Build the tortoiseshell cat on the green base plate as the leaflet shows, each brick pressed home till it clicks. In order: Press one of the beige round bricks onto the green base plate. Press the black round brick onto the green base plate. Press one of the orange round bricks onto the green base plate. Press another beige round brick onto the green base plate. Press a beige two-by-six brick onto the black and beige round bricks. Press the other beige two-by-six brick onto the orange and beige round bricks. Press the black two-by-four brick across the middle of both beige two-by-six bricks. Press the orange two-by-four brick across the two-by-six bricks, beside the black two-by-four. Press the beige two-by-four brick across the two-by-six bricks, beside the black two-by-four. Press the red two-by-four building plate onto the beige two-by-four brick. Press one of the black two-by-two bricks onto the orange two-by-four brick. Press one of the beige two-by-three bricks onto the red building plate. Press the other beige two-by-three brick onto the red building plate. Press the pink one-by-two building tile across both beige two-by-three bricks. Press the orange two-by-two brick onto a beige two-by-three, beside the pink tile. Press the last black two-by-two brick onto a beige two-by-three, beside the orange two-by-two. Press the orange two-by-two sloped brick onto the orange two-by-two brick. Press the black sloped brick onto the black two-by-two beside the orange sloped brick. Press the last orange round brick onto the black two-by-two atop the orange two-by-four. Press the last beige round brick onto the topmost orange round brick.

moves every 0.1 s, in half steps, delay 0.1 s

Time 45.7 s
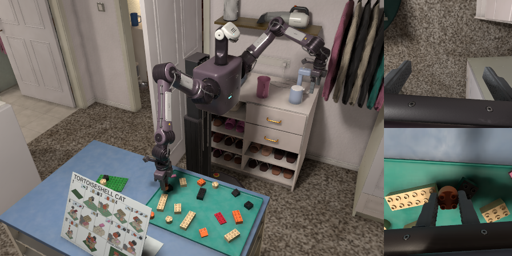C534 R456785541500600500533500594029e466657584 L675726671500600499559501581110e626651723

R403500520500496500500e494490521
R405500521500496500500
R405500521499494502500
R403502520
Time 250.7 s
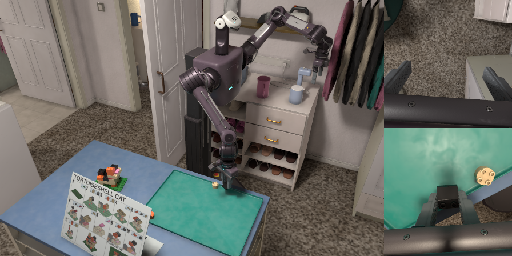C534 R529781539500600500442500581030e493651559 L675711671500600499559501581110e626636723

R404486514500486500500e462444554
R404486514499486502500e467444557
R402484514499486502500e456454560
R402486514502484501500e458458561
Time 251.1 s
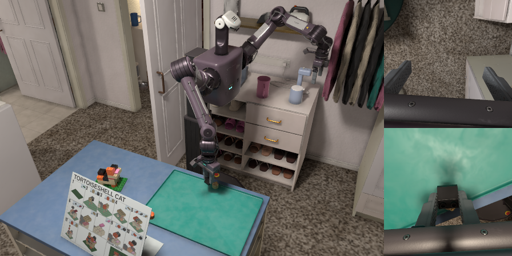C534 R507777543500600499433501574030e484643569 L675711671500600500559501581110e626637723

R402486516502484501500e459462563
R402486516499484502500e470460562
R402486514499484502500
R402486514502484501500
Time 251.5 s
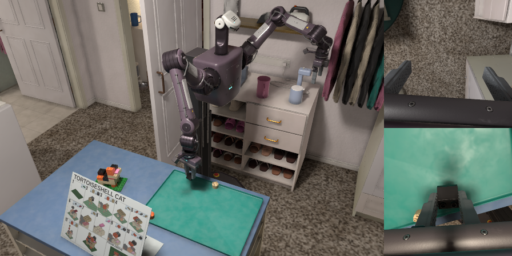C534 R485773547500600500424500565030e478638578 L675711671500600499559501581110e626636723

R402484514502484501500
R402484514499484502500
R401484513499484502500e507474533
R401484513500482500500e512478522
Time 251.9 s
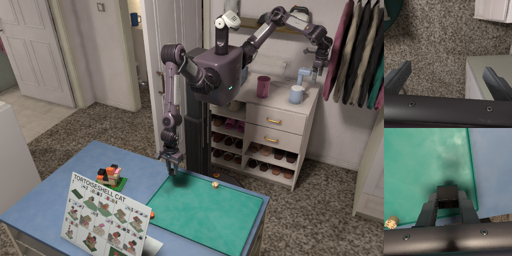C534 R463769552500600500417500555030e477634583 L675711671500600500559501581110e626636723

R402486516502482501500e507484519
R402484516502484501500e498490520
R401484513500484500500
R400484515499484502500
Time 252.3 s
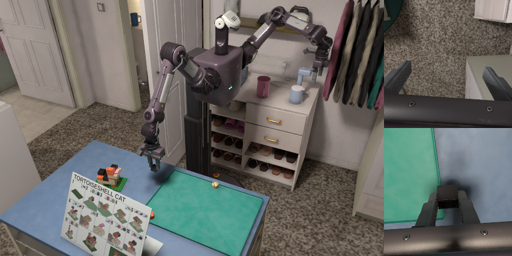C534 R441764556500600500410500544030e476635584 L675711671500600500559501581110e626637723

R402486516499486502500
R402486516500486500500
R400484515502486501500
R402484516502486501500
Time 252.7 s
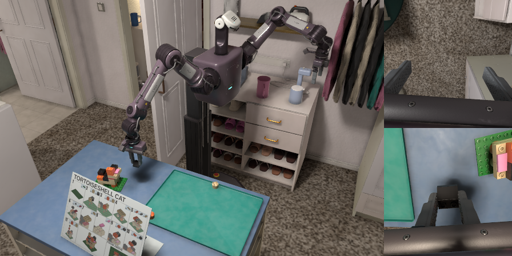C534 R422761560500600500406500535030e472637585 L675711671500600499559501581110e626637723

R404488514499486502500
R411492512499488502500
R424498510500492500500
R440504508500494500500
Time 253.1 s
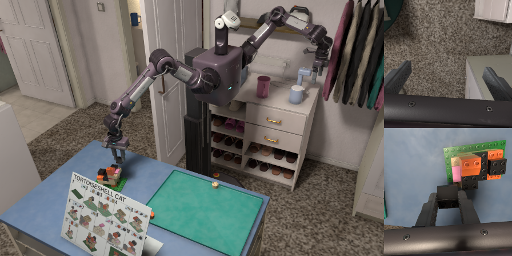C534 R401757563500600500403500525030e464643585 L675711671500600499559501581110e626637723

R457512504
R475518501501498502500e480508519
R488516499
hold
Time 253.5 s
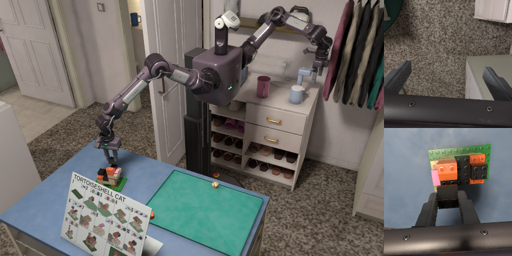C534 R393760565500600500403500523030e458648587 L675711671500600499559501581110e626637723

R499502498500500500500
R501502496
hold
hold
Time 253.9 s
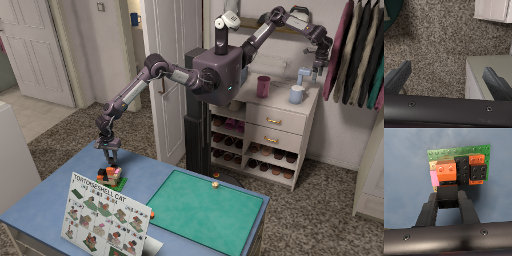C534 R393760565500600500403500523030e457649587 L675711671500600500559501581110e626637723

hold
R497502497
hold
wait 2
R502506501502498499500
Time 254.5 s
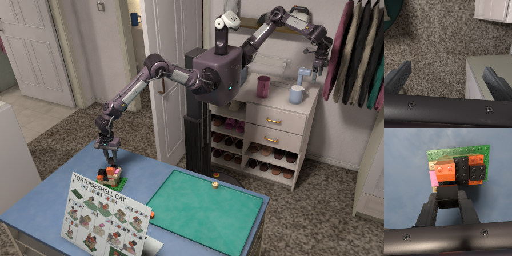C534 R393760565500600500403500523030e457649587 L675711671500600499559501581110e626637723

R504512501
R502516499
R501520498
R499522498
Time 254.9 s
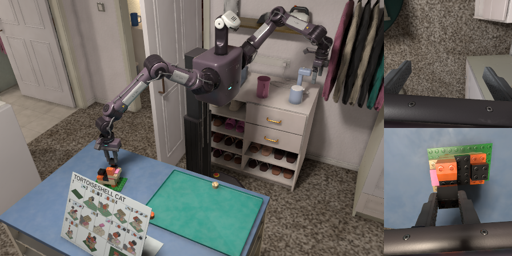C534 R393763566501600501402500522030e457651586 L675711671500600499559501581110e626637723

R499522496
R500518494
R499514496
R499510496
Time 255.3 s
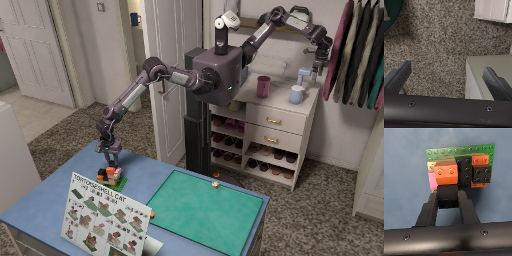C534 R393766565500600501402500522030e456652586 L675711671500600500559501581110e626637723

R499508496
hold
hold
hold
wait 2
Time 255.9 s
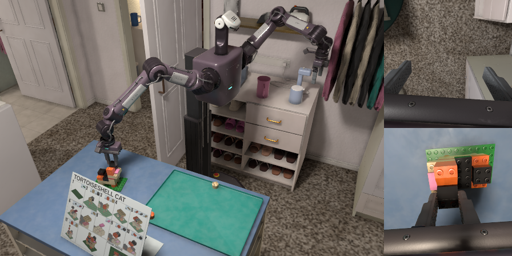C534 R393766566500600501402500522030e455653586 L675711671500600499559501581110e626637723

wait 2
R501512496
R501518496
R501522496
R501526496
R501528496
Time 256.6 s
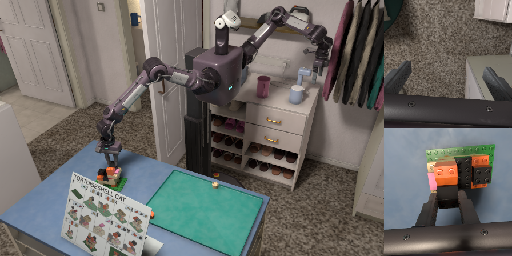C534 R393766566500600499402500522030e455653586 L675711671500600499559501581110e626637723

R501530496
R501526496
hold
R501514496
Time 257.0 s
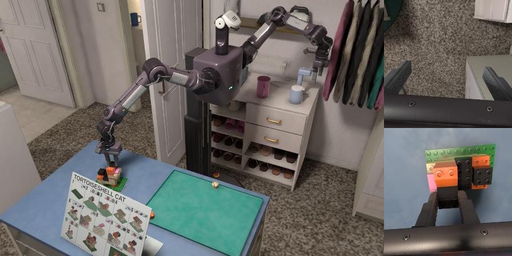C534 R393767566500600500403500522030e454654586 L675711671500600499559501581110e626637723

R501506496
R501504496
R501504496
hold
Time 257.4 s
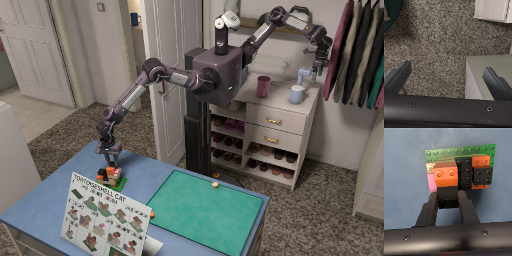C534 R393767565500600500402500522030e455653586 L675711671500600500559500581110e626637723

hold
R501504496502500501516
hold
hold
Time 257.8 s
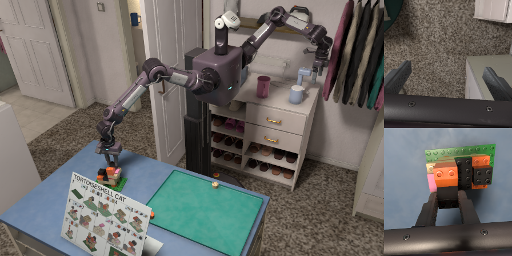C534 R393767565500600501403500522030e455653585 L675711671500600499559501581110e626637723

R501504496501500498500
hold
hold
R499500498
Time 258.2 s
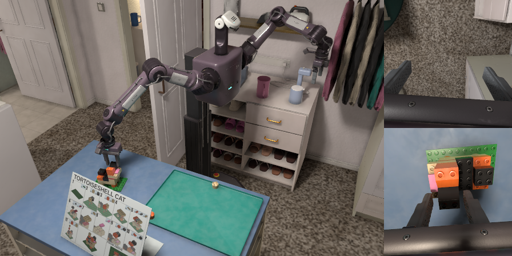C534 R393767565501600501403501522046e455654586 L675711671500600500559501581110e626637723

R499488498
R499474496
R505468489500502500500
R514470479
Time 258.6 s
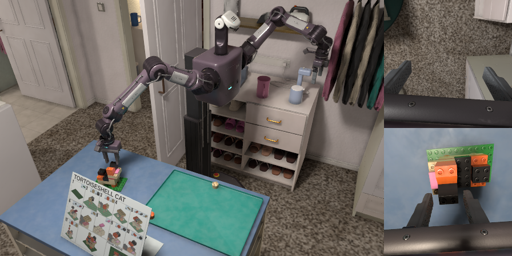C534 R393763565501600501403501523046e456652586 L675711671500600500559500581110e626637723

R526482468502504501500
R538496455502506501500
R547510438500508500500
R556522427500510500500
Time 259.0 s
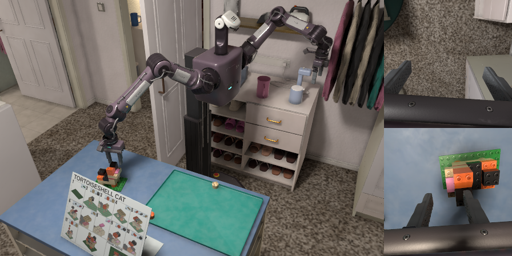C534 R402760555501600501404500527046e461648583 L675711671500600499559501581110e626637723

R562532422500512500500
R562534420500514500500
R564536422500514500500
R562536422499512502500
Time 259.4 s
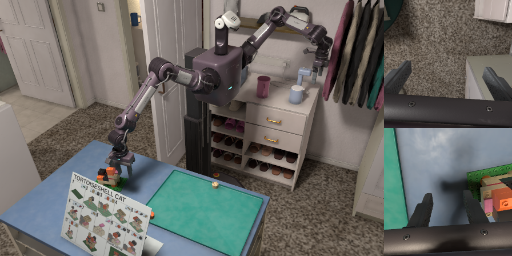C534 R416766539501600501407500537046e464651577 L675711671500600500559500581110e626637723

R562536420499512502500
R562536420500514500500
R562536420500514500500
R562536422500512500500
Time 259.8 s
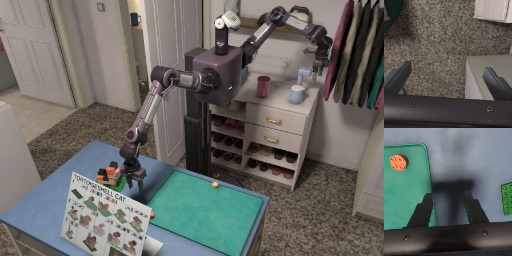C534 R428773524500600501411500545046e466655572 L675711671500600500559500581110e626637723

R559538425500510500500
R553540432500508500500
R541538445499506502500
R531536457499506502500
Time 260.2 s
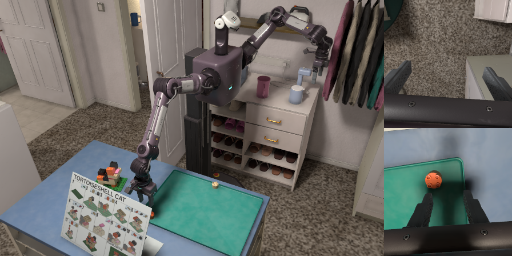C534 R440781509501600501415500552046e468665564 L675711671500600500559500581110e626637723

R519532470
R509526482
R505516489
hold
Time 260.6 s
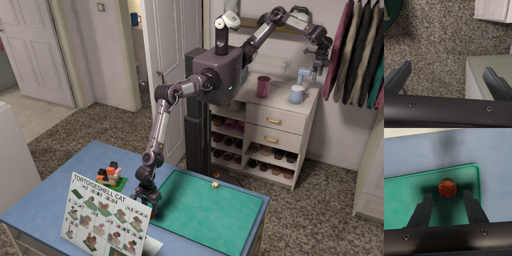C534 R444786505500600500416500554046e469672561 L675711671500600500559500581110e626637723

hold
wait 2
R501506490
hold
hold
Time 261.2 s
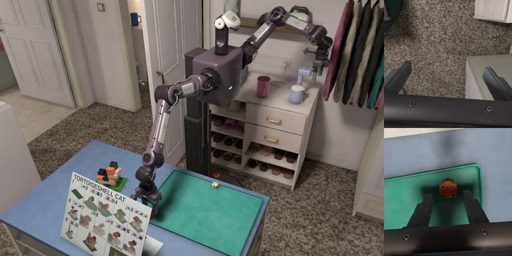C534 R444786505500600500416500554046e469672561 L675711671500600499559501581110e626637723

hold
R500514492500500500500
R499524489
R499532489
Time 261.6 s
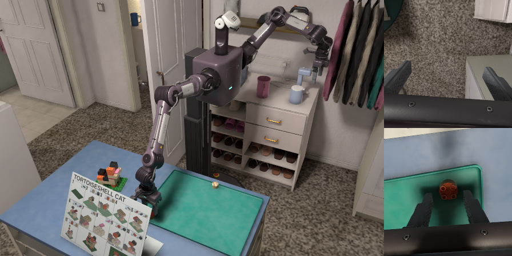C534 R444788505500600500416500554046e469673561 L675711671500600499559501581110e626637723

R499536489
R503530490
R503520490
R501512490
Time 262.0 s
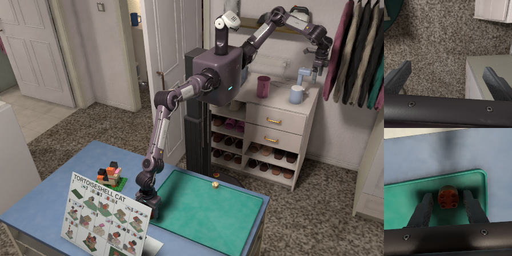C534 R444794504500600500416500554046e468679560 L675711671500600500559500581110e626637723

R502508492
hold
hold
R501506490500500500460
R501506490500500500460
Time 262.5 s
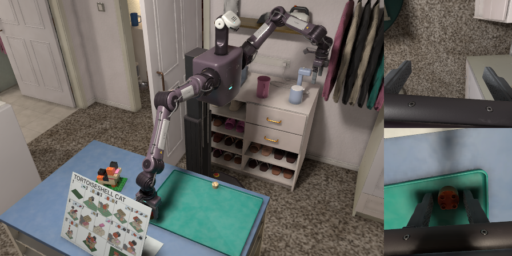C534 R444794504500600500416500554046e468679560 L675711671500600499559501581110e626637723

R502506492500498500460
hold
hold
R501504490500500500461
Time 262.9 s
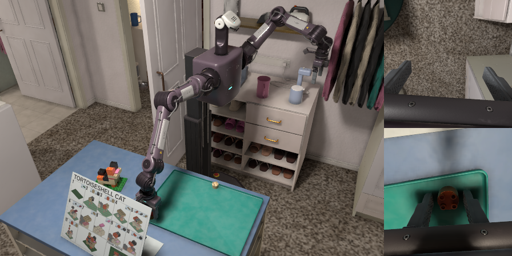C534 R444794504500600500416501554032e468679560 L675711671500600500559501581110e626637723

hold
hold
R500504492
R497490497502504501500
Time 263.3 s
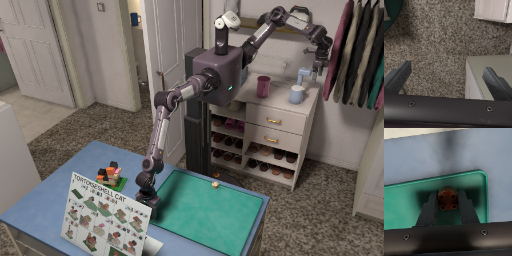C534 R443794504501600499416501554030e468679560 L675711671500600500559500581110e626637723

R491474504502508501500
R474460520500514500500
R457452535500520500500
R441450548502526501500
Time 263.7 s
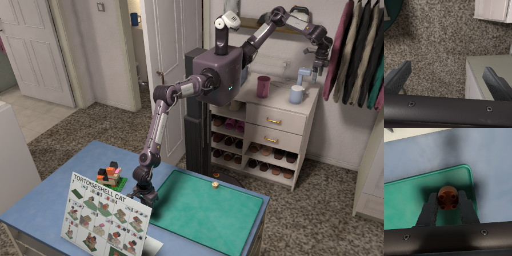C534 R439787508500600499421501561029e467673562 L675711671500600500559500581110e626637723

R432454556502530501500
R429458559502534501500
R427460560502534501500
R427462560500534500500
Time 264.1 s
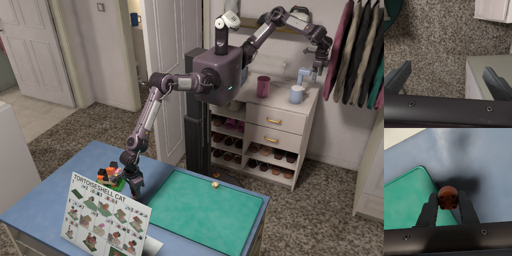C534 R422774524500600500440500580029e462660572 L675711671500600499559501581110e626637723

R427462560500536500500
R429462559502538501500
R429460559502538501500
R427460558502536501500
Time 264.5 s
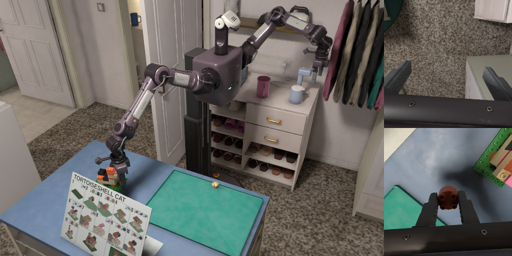C534 R408766536500600500463500593029e458656579 L675711671500600499559501581110e626637723

R427462560502536501500
R429462559502534501500
R432464556500532500500
R438474549500528500500
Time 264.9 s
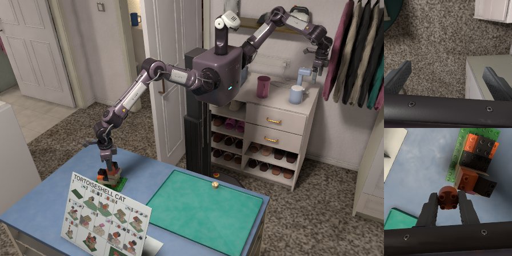C534 R391756552500600500492500600029e453653590 L675711671500600499559501581110e626637723

R446488545502524501500
R454504537502520501500
R460520530499518502500
R468538524499516502500
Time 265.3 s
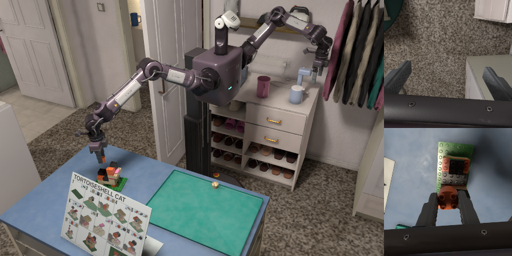C534 R380756561500600500509500600029e449656594 L675711671500600499559501581110e626637723

R474550518502516501500
R483558508502516501500
R491558502500514500500
R496546499500508500500
